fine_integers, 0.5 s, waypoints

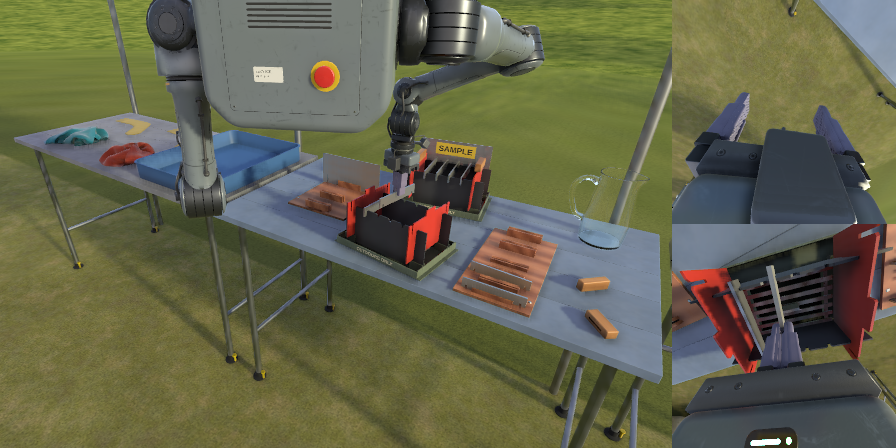R 392 -183 1082, 0 0 -100, -58 -81 0, 4. L 321 419 1043, 0 0 -100, 0 -100 0, 94. Base. Camera -778 -194 1592, 87 15 -48, 17 -98 0
39165,-18293,108177,29900,-9615,14,368,32141,41887,104286,-31402,-2,2,9400,0,0,0

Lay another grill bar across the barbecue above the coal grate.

39751,-17143,107056,30102,-8961,14,0,32128,41849,104271,-31418,1,8,9400,5,5,0
